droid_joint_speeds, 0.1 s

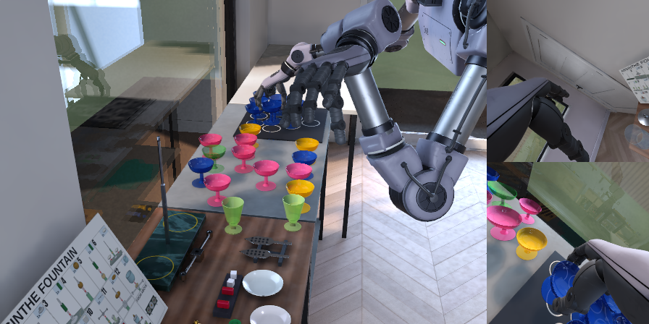R joints -6 56 76 66 -40 -12, 427 -644 109, 0 1 -100, 100 -7 0, 65, tips 15 7 124, 24 86 125, 5 88 125, -12 43 56, -28 40 51. L joints 20 19 138 -39 -109 8, 387 465 476, 10 57 -81, -68 -56 -48, 96, tips 15 12 123, 26 -105 124, 5 -106 125, -16 -106 122, -40 -102 103. Torso joints 740. Base. Camera 470 1165 762, 3 -90 -44, -100 -3 -1

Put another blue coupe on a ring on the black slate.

[0.37, -0.19, -0.61, 0.21, -0.02, -0.65, 0.48, -0.001, -0.018, 0.002, 0.005, 0.011, 0.000, 0.000, 0.012, 0.004, 0.000, 0.000, 0.000, 0.000, 0.000, 0.000, 0.00, 0.01, 0.00, 0.00, 0.00, 0.00, 0.00, 0.000, 0.000, 0.000, 0.000, 0.000, 0.000, 0.000, 0.000, 0.000, 0.000, 0.000, 0.000, 0.000, 0.000, 0.000, 0.000, 0.000, 0.000, 0.00]
